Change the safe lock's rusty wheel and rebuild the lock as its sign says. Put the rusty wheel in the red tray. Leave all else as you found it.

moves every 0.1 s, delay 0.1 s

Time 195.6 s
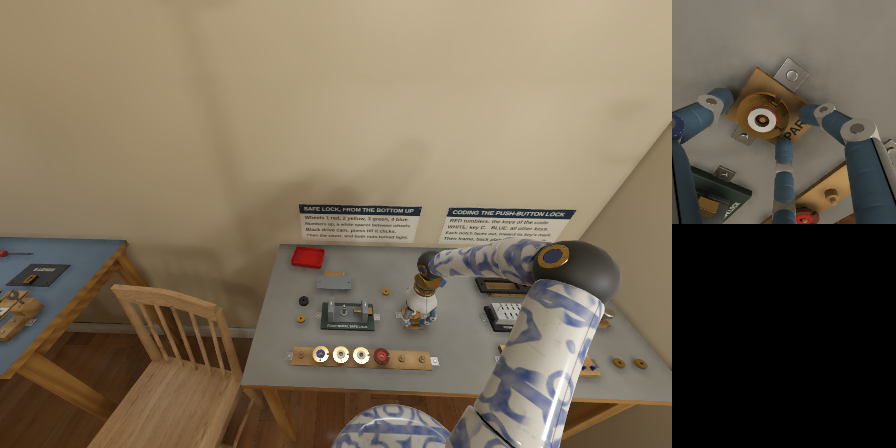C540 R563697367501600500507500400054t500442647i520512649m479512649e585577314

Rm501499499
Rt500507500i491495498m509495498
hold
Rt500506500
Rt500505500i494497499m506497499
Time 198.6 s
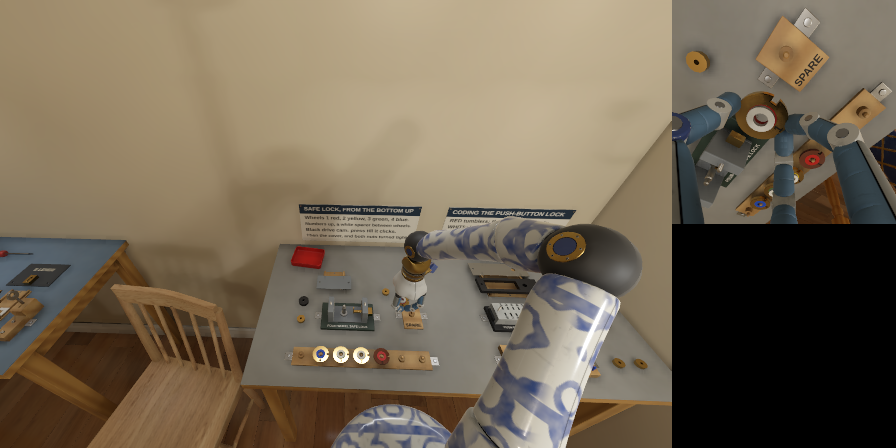C540 R549678365501600500507500400029t500450647i508505645m492504646e577565308

R452500492i497492497m504494497
R451500492
R451500492
R452500492
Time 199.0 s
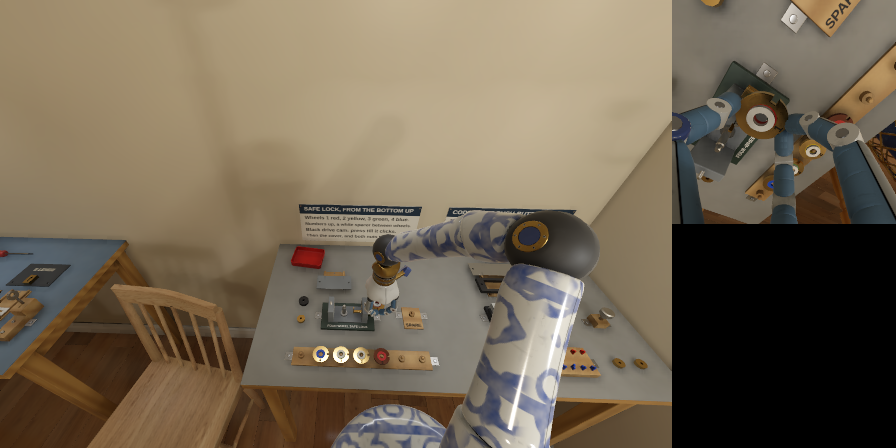C540 R532678363502600500507500400029t500450647i508505646m492504646e566563313

R458499493
R466499494
R477500496
R485500497m502494497
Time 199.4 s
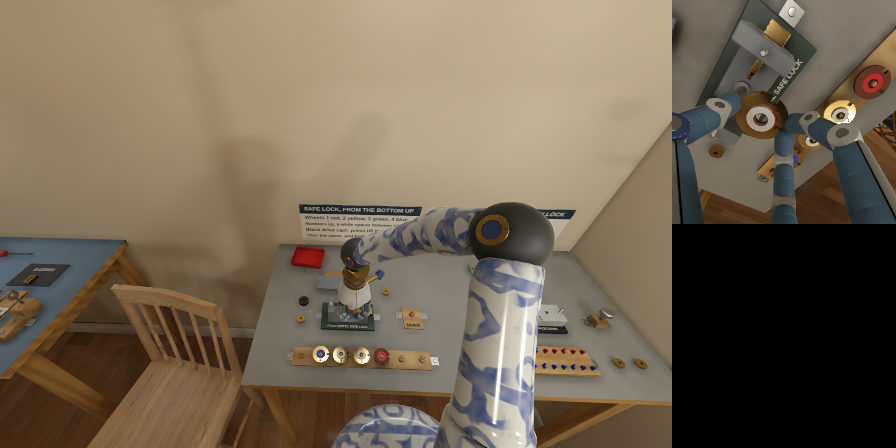C540 R512678360502600500507500400030t500450647i508505646m492504645e556563317

R493500499
hold
hold
hold
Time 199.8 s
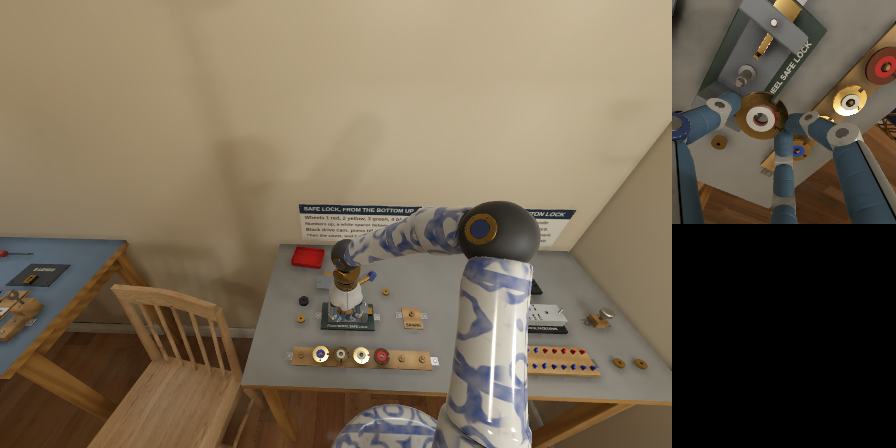C540 R507678359501600500507500400030t500450647i508505646m492504645e554563318

R500500503
R500501508
R501504514
R501506517e502514511
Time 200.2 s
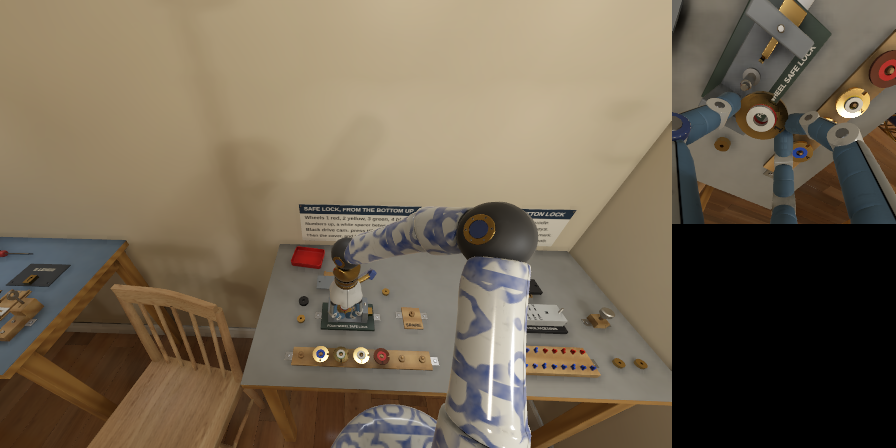C540 R507678361501600500507500400030t500450647i508505646m492504645e554564319

R500509515500500500500
R500512511
R499512506500500500500
R500509502
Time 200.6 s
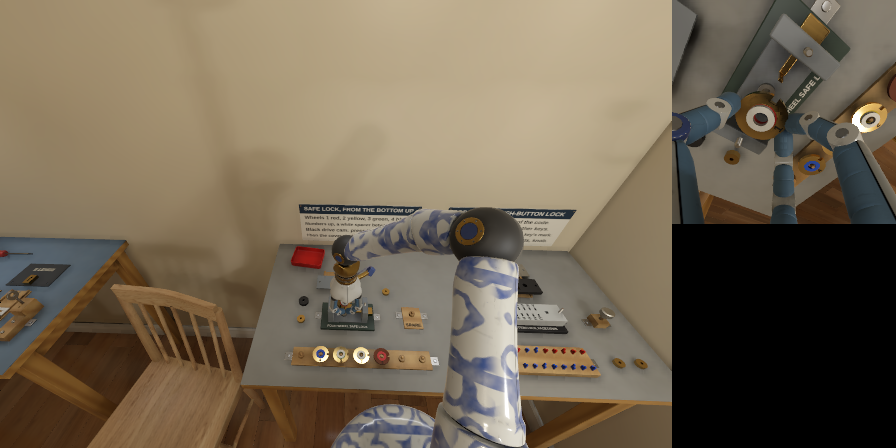C540 R508682367501600500507500400030t500450647i508505646m492504645e554570324

R500504500
R500501499
hold
hold
R500501500
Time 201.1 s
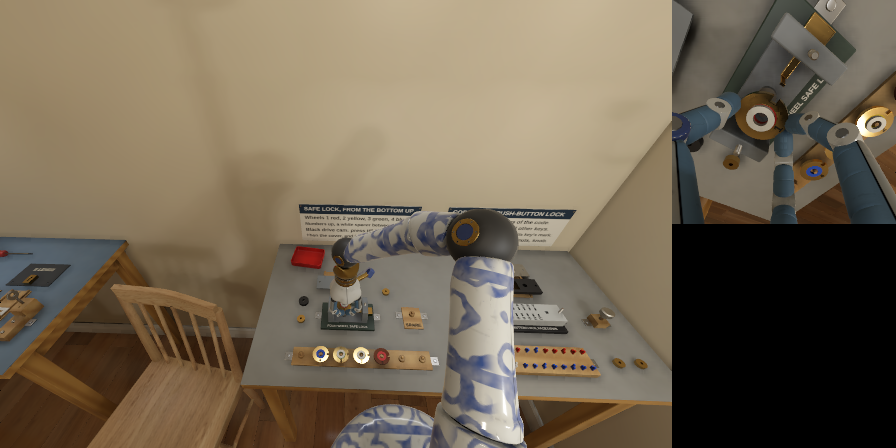C540 R508684367501600500507499400030t500450647i508505646m492504645e554571325

R500503500
R500505500
R500505500
R500505500
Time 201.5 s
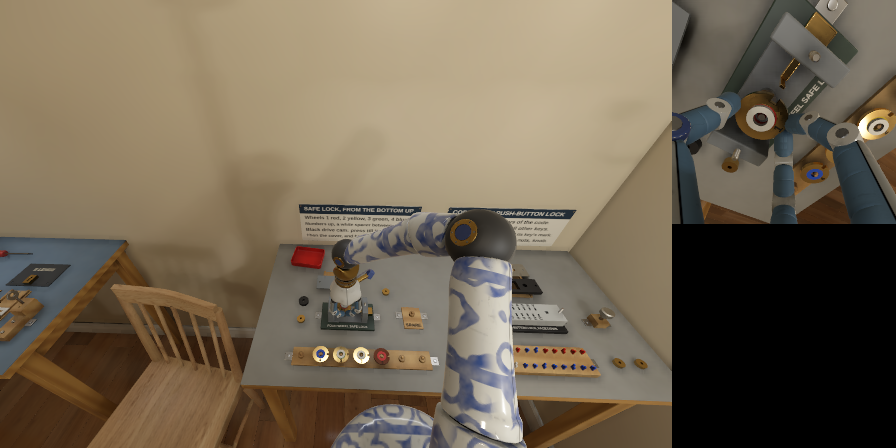C540 R508686367501600499507499400030t500450647i508505646m492504645e554572325

R500505500
R500506500
R500506500
R500505500
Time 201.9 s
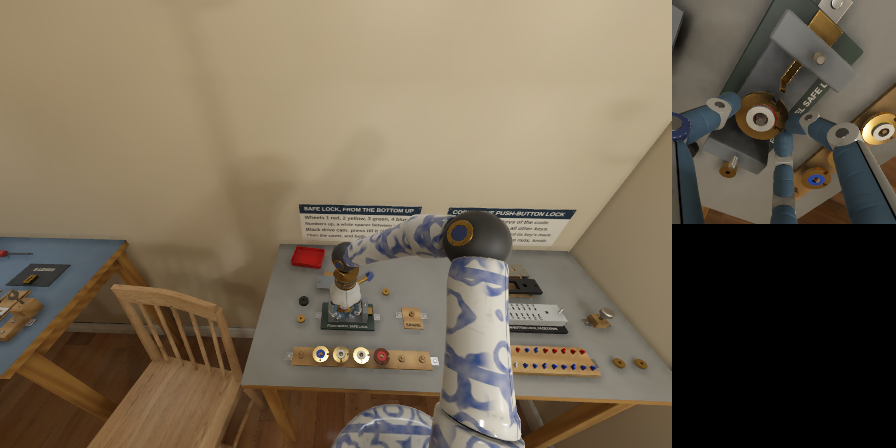C540 R508689367501600500507499400030t500450647i508505646m492504645e553573326

R500505500
R500505500
R500505500
R500505500
